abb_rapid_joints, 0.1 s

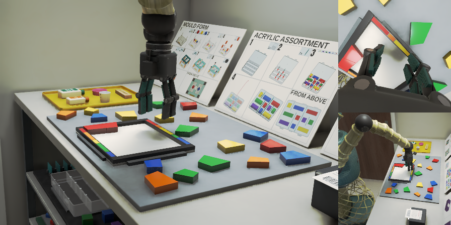R joints 143 10 23 108 -32 -43 23, 700 -96 939, 0 1 -100, 26 -97 0, 60. Torso joints 560. Base. Camera -28 -915 1236, 66 70 -27, 73 -68 3
MoveAbsJ [142.8,10.0,23.1,108.4,-31.6,-43.4,22.6], vmax, fine, tool0;
g_MoveTo 60.2;
Set_torso [559.7];
Set_base [0.0,0.0,0.0];

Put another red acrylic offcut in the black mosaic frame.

MoveAbsJ [139.8,16.1,23.5,104.0,-37.9,-47.7,7.7], vmax, fine, tool0;
